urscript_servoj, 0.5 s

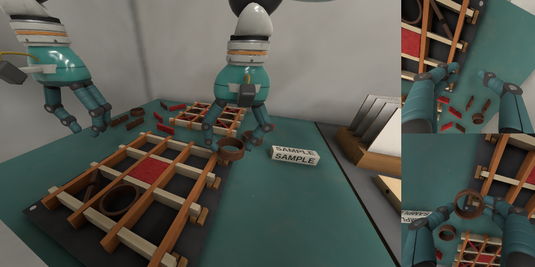R joints 93 33 -81 91 89 -79 -17, 448 -7 895, 0 2 -100, -5 100 2, 50, tips 0 -33 145, 12 34 147, -12 34 147. L joints 98 80 -99 113 96 -68 -36, 420 300 920, 1 1 -100, -6 100 1, 33, tips 0 25 145, 12 -25 147, -12 -25 147. Torso joints 480. Base. Head 10 30. Camera 197 15 1059, 85 15 -50, 17 -99 0
servoj([1.6162, 0.5836, -1.4192, 1.5842, 1.5513, -1.3852, -0.2948]) # right
rq_move(154) # right
set_thumb([0.000, -0.033, 0.145]) # right
set_index([0.012, 0.034, 0.147]) # right
set_middle([-0.012, 0.034, 0.147]) # right
servoj([1.7065, 1.3923, -1.7349, 1.9653, 1.6774, -1.1799, -0.6350]) # left
rq_move(188) # left
set_thumb([0.000, 0.025, 0.145]) # left
set_index([0.012, -0.025, 0.147]) # left
set_middle([-0.012, -0.025, 0.147]) # left
set_torso([0.480])
set_base([0.000, 0.000, 0.0000])
set_head([0.1704, 0.5249])

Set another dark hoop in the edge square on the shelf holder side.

servoj([1.6629, 0.3781, -1.4418, 1.6351, 1.5211, -1.3763, -0.0303]) # right
rq_move(183) # right
set_thumb([0.000, 0.002, 0.132]) # right
set_index([0.012, 0.004, 0.138]) # right
set_middle([-0.012, 0.005, 0.138]) # right
servoj([1.7070, 1.3908, -1.7348, 1.9650, 1.6773, -1.1804, -0.6338]) # left
set_thumb([0.000, 0.026, 0.145]) # left
set_middle([-0.012, -0.025, 0.146]) # left
set_base([0.000, 0.000, 0.0001])
